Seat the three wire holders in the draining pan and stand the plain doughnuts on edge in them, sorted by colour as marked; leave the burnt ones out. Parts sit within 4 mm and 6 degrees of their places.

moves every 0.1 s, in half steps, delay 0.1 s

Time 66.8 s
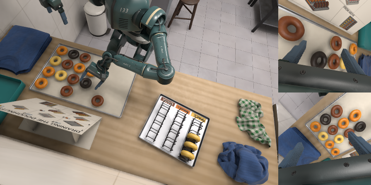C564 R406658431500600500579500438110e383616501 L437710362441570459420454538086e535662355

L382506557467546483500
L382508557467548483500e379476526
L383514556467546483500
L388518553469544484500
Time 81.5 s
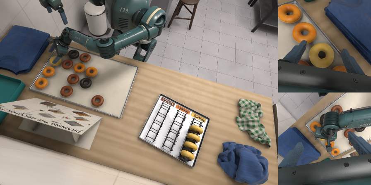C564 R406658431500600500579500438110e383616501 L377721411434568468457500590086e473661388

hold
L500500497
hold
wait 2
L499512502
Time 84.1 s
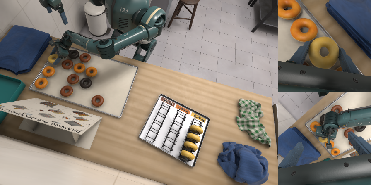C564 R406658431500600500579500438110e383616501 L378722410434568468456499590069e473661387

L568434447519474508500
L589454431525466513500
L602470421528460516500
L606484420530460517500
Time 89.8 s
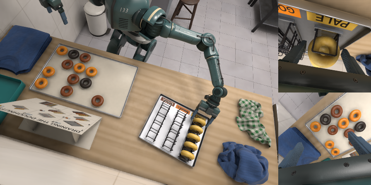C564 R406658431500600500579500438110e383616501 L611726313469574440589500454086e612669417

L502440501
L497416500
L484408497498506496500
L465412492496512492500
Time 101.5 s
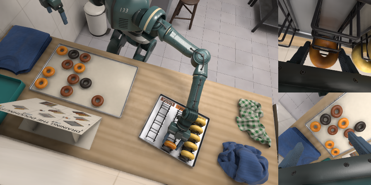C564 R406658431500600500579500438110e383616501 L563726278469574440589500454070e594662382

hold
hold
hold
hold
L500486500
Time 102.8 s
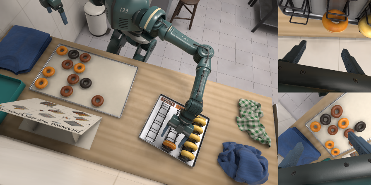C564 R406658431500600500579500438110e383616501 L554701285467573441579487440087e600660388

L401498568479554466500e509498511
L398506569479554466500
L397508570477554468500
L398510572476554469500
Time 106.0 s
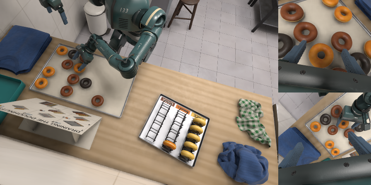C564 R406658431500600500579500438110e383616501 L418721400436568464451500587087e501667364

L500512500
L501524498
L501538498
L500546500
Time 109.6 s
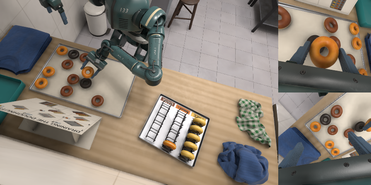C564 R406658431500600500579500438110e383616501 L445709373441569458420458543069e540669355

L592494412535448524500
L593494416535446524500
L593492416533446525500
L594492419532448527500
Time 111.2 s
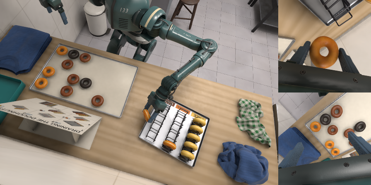C564 R406658431500600500579500438110e383616501 L534703309461572443540457419069e605658397

L611494445524446533500
L611500445521446534500
L605508447520448532500
L592520452518454528500
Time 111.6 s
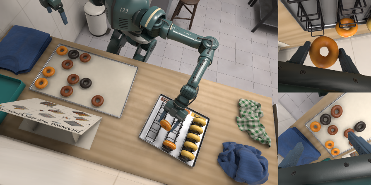C564 R406658431500600500579500438110e383616501 L559703297466573440577486438069e606658399

L573532462515462523500
L546536476510476513500
L521530491503490505500
L504516498
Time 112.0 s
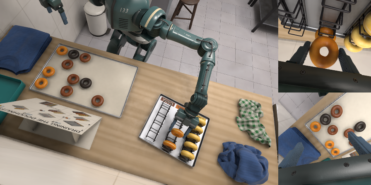C564 R406658431500600500579500438110e383616501 L570710292469574440589500454069e605659397

hold
L500502500
hold
hold
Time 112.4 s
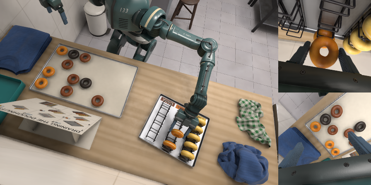C564 R406658431500600500579500438110e383616501 L570711292469573440589500454069e605659397

L497508497
L495520493
L496534492
L498544493
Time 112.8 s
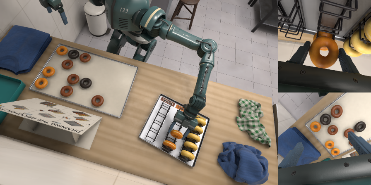C564 R406658431500600500579500438110e383616501 L569716290469573440589500453069e604659395

L497546495
L500542497
L500534500
L500526500500498500518
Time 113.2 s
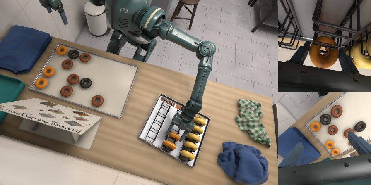C564 R406658431500600500579500438110e383616501 L569725290469573440589500454069e602660392

L500514500
hold
hold
hold
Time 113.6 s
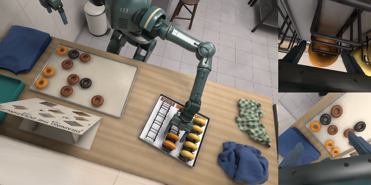C564 R406658431500600500579500438110e383616501 L569727290469573440589500454087e602660392

hold
L502486501
L502470501
L500444500
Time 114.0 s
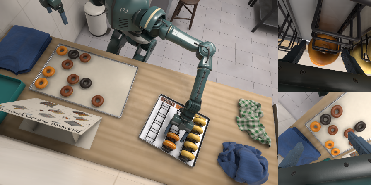C564 R406658431500600500579500438110e383616501 L569723290469573439589500454087e603660393

L497422500500502500500
L489422504500506497500
L473432511497512495500e507502511
L441452524492524485500e505502509
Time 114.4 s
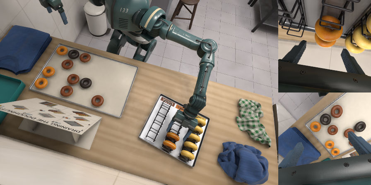C564 R406658431500600500579500438110e383616501 L566707291468573440587497450087e604659396

L414466535485536477500e503502505
L393482541482546472500
L385496544480548471500
L383504546480550471500
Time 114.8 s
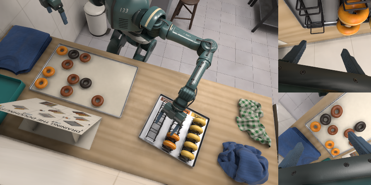C564 R406658431500600500579500438110e383616501 L544703299464573442564474428087e604659395

L383506546480550471500
L383508546479548472500
L381508546478548474500
L381506546478550474500
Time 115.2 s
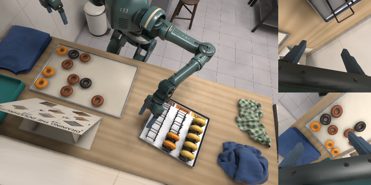C564 R406658431500600500579500438110e383616501 L518704309459572444525450417087e599660387

L383506546478550474500
L383506546476548472500
L385506544475548474500
L382506545475548474500e429514438
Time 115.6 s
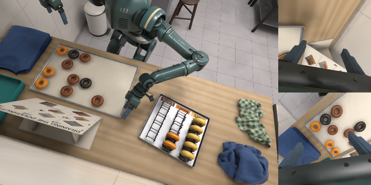C564 R406658431500600500579500438110e383616501 L492705319453572448483435426087e588664375

L383508546474548475500e421510442
L382506545472548477500
L383506546474548475500
L382504547472548477500
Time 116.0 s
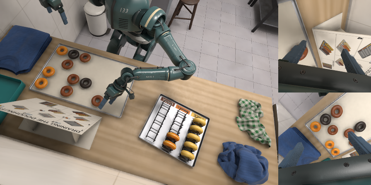C564 R406658431500600500579500438110e383616501 L466707329449571452446430453087e569666362

L382506547472548477500
L382508545471546478500e394498471
L381506546470548480500
L382504547468548479500
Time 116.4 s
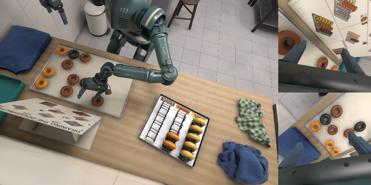C564 R406658431500600500579500438110e383615501 L439708339444570456424435493087e544667356

L382506547468548479500
L381506546470548480500
L382506547470546480500
L382504547469546482500e390478525
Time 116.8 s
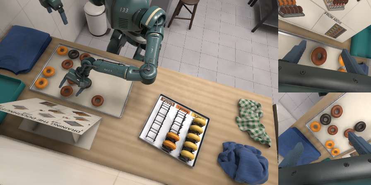C564 R406658431500600500579500438110e383616501 L413709350441570460420452536087e519665357

L382506547467548483500
L383506546466548485500
L383508546468546486500
L383514546468546486500
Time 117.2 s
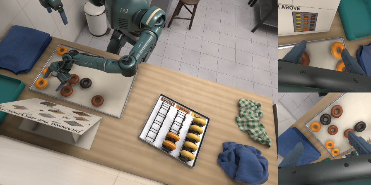C564 R406658431500600500579500438110e383616501 L383711361436569466438480576087e495662367

L388520544468544486500
L410530536473536488500
L434536526482526493500
L464538512490514497500
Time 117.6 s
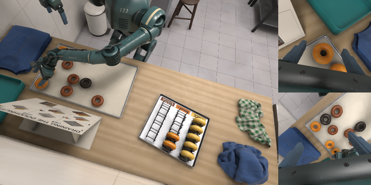C564 R406658431500600500579500438110e383616501 L366717369434569470457499590087e476666383

L489532501
L500518497
hold
hold
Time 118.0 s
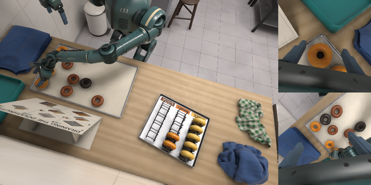C564 R406658431500600500579500438110e383616501 L364721369434568469458501591087e475669386

L501512496502496501500
L502526494502492501500
L501540496500492500500
L501548496
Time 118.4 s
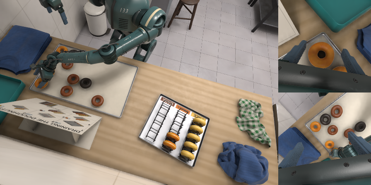C564 R406658431500600500579500438110e383616501 L365726368435568467455500589087e474672387

L501544498500498500500
L501530498500498500482
L500516500
L500508500
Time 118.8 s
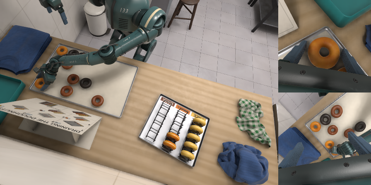C564 R406658431500600500579500438110e383616501 L365734368435568466454500589076e473676390

hold
hold
L500502500500500500494
hold
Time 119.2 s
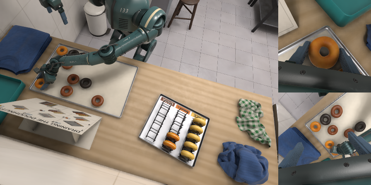C564 R406658431500600500579500438110e383616501 L365734368435568466454500589069e473677390

hold
L500500500500500500490
hold
L500500500500500500503
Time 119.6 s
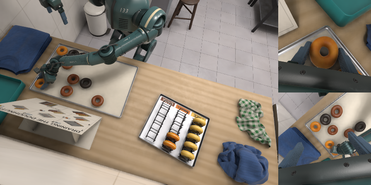C564 R406658431500600500579500438110e383616501 L365734368435568466454500589064e473677390

hold
L500500500500500500497
hold
hold
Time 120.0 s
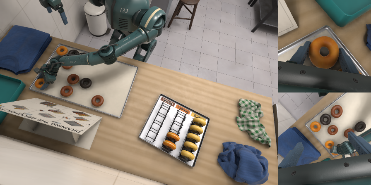C564 R406658431500600500579500438110e383616501 L365734368435568466454500589068e473677390

hold
L500500500500500500496
L500500500500500500509
hold
L500500500500500500497
L500500500500500500509
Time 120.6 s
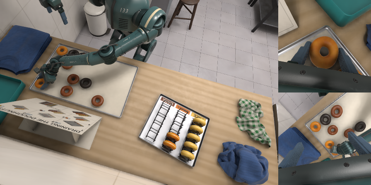C564 R406658431500600500579500438110e383616501 L365734368435568466454500589066e473677390

L500494500500500500509
L500482500
L501462498
L507438498502498501500
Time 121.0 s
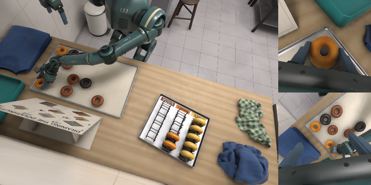C564 R406658431500600500579500438110e383616501 L365731368435568466454500589066e474674388

L522422492506492502500
L554424482515480507500
L587438471525468511500
L609458463531460516500
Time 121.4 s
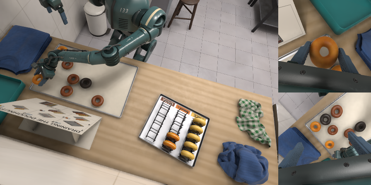C564 R406658431500600500579500438110e383616501 L373715365436568464444491583066e485665374

L620474460533456517500e605484424
L623486459534454518500
L623492459534452518500
L626496459534452518500
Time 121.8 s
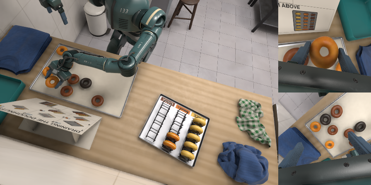C564 R406658431500600500579500438110e383616501 L399710357439568460424464555066e509664360

L626498459533452520500
L626498459533452520500
L624496461533452520500
L626496459532452521500
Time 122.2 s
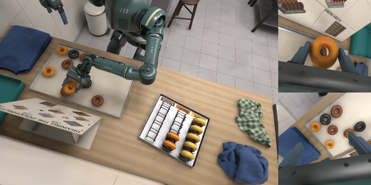C564 R406658431500600500579500438110e383616501 L427708348443569456419443514066e535668355

L626498459530452523500e622506510
L624498461530452523500e621500520
L623498462530452523500e621494530
L623498462530452523500
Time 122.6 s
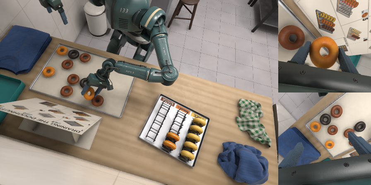C564 R406658431500600500579500438110e383616501 L454707340447570452433431472066e561668360

L624496461529452524500
L625496463526454525500
L622494464526454525500
L623494462528452526500
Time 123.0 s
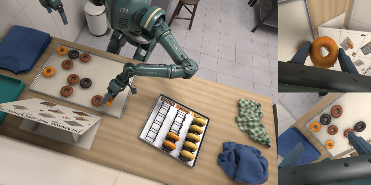C564 R406658431500600500579500438110e383616501 L482706332452571449463430438066e585664373

L620496462526452525500
L621494461525452526500
L620494462524452528500e559484576
L620494462524452528500
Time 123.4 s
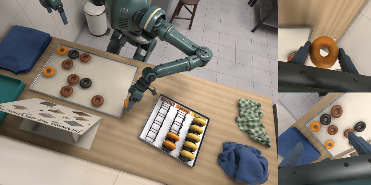C564 R406658431500600500579500438110e383616501 L509705323456572446504441419066e601659390

L620494462524452528500
L620494462522454526500
L620494462521452528500
L620494462521452528500e518498544
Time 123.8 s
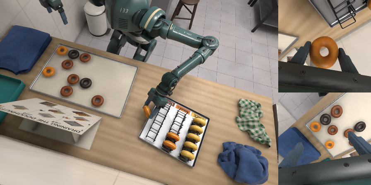C564 R406658431500600500579500438110e383616501 L536703315461573443545461420066e608656404

L620496462520452529500e513504534
L620502462520452529500e509502526
L613512464517454527500e506504515
L597526469515460523500
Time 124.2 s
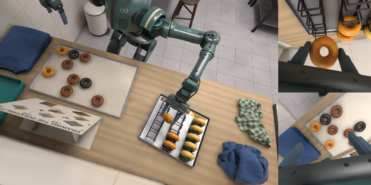C564 R406658431500600500579500438110e383616501 L562703307466573441578487439066e610657409

L572534477511470517500
L540534487505484509500
L517526496
L503512500500498500500
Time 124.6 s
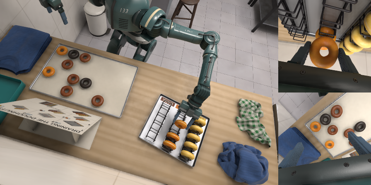C564 R406658431500600500579500438110e383616501 L576710303469573440588500453066e610658409

hold
hold
L500500500
L498504499
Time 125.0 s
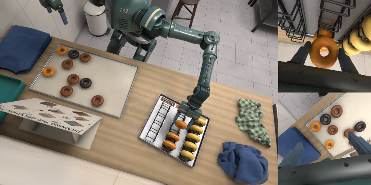C564 R406658431500600500579500438110e383616501 L576711303469573440589500454066e610658409

L498512496
L495522493
L495538493
L497546495
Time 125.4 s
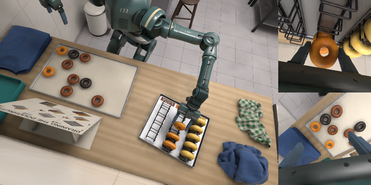C564 R406658431500600500579500438110e383616501 L575716302469573440589500454066e609658406

L498546496
L500538497
L500530500
L502522501502500501520
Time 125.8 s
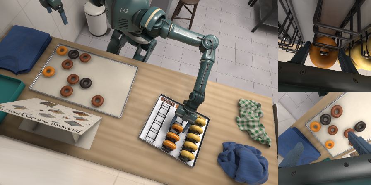C564 R406658431500600500579500438110e383616501 L575725301469573440589500454066e608659404

hold
L500504500
hold
hold
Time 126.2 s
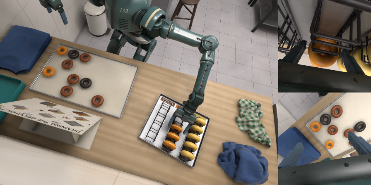C564 R406658431500600500579500438110e383616501 L575727301468574440589501454086e608660403

hold
L500486500
L500468500
L500440500
L497422503498502499500
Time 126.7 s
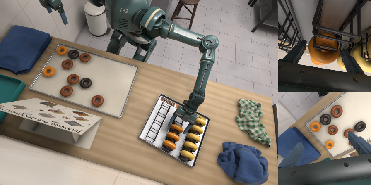C564 R406658431500600500579500438110e383616501 L575722302469574440589500454086e608659405

L489420507498506496500
L473432511496512492500e504498511
L440452525492526485500e504500511
L410468539485540477500e502496507
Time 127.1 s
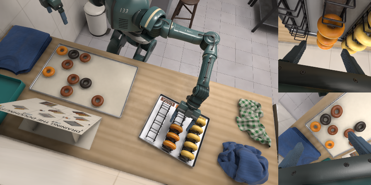C564 R406658431500600500579500438110e383616501 L570706304468574441585495448086e610657408

L393484546481548473500e498492499
L385496550479550472500e498498493
L384504552479550472500
L384506552479552472500
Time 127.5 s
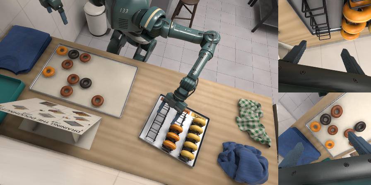C564 R406658431500600500579500438110e383616501 L546703314462573443558470424086e609656407

L384508552479552472500
L382506550478550474500
L382508550478552474500
L384506552475552474500
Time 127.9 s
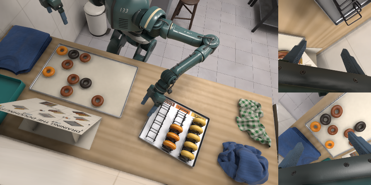C564 R406658431500600500579500438110e383616501 L517704326455572448511446416086e604657396

L384506552474550475500
L384506552474550475500
L384508552474550475500
L382506550472550477500
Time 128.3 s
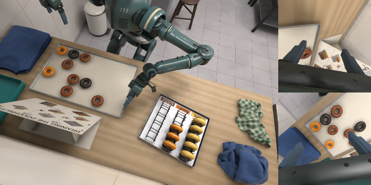C564 R406658431500600500579500438110e383616501 L494705336450571451473434430086e592662379

L382506550472550477500e412524421
L384506552471550478500
L382504550470550480500
L383506553471550478500
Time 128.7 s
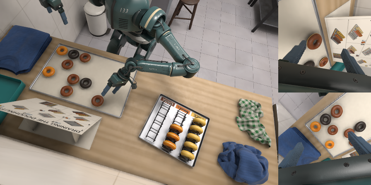C564 R406658431500600500579500438110e383616501 L468707347444570456440429463086e570668363

L384506552470550480500
L384506552469550482500
L383506553469550482500e377494478
L381506552467550483500
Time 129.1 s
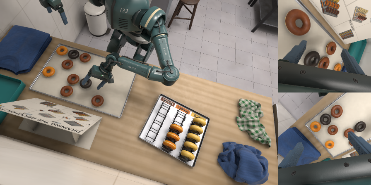C564 R406658431500600500579500438110e383616501 L442708359440570462423437506086e543669356

L383504553467548483500
L383506553468550486500
L383506553468550486500
L383506553468550486500
